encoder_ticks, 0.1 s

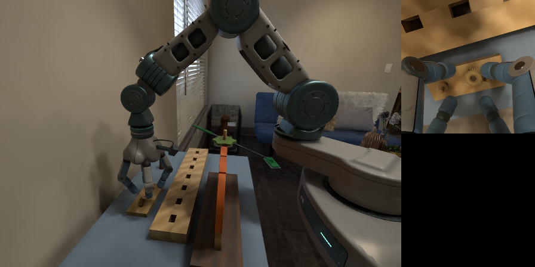R joints 48 -51 36 101 0 42 -23, 574 -100 62, 0 0 -100, 90 45 0, 54, tips 0 -36 158, 37 0 157, 0 36 158, -36 0 158. Torso joints 588. Base. Camera 374 371 405, 9 -94 -34, -100 -10 1
2591,1467,2460,3202,2048,2531,1785,54,0,-36,158,37,0,157,0,36,158,-36,0,158,588,0,0,2048

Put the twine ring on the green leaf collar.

2590,1468,2481,3207,2049,2503,1791,53,0,-33,158,34,0,157,0,34,158,-34,0,158,588,0,0,2048
